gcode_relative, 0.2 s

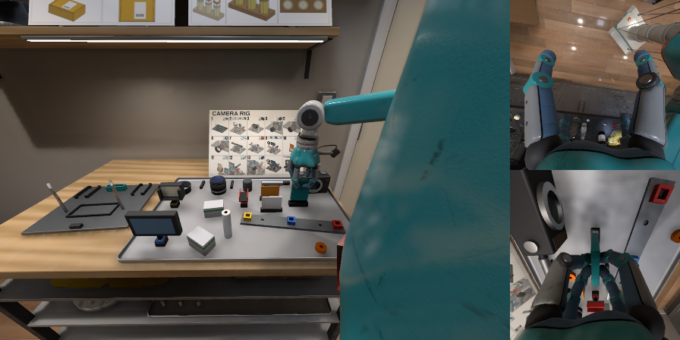R 271 -537 92, 0 -1 -100, 17 99 -1, 12, tips 0 -12 122, 14 0 122, 0 14 122, -13 0 122. L 324 424 627, 0 0 -100, 0 -100 0, 126, tips 0 73 123, 73 0 123, 0 -73 123, -73 0 123. Base. Head -55 28. Camera 128 -75 388, 51 -72 -47, -82 -57 0

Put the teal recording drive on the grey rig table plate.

T1 G91 G1 X5.7 Y-2.3 Z39.7 A-0.4 B0.9 C1.5 S0.0
